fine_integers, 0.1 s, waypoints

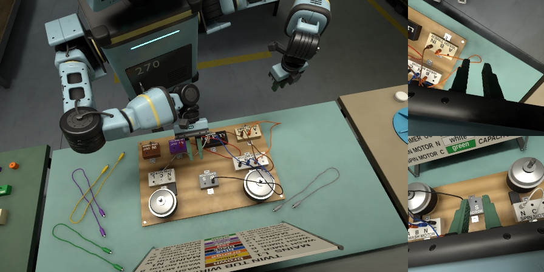R 461 -42 178, 69 -22 -69, -30 -95 1, 23. L 382 339 234, -15 0 -99, 1 100 0, 23. Base. Camera 778 -136 916, -44 18 -88, 46 89 -5
46082,-4235,17760,27451,-4114,11779,2270,38170,33870,23413,-131,-29874,55,2267,0,0,0

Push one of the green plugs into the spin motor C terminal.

45903,-4092,17827,27419,-4068,11747,2270,37963,33997,23375,-145,-29844,36,2169,1797,-1375,-15
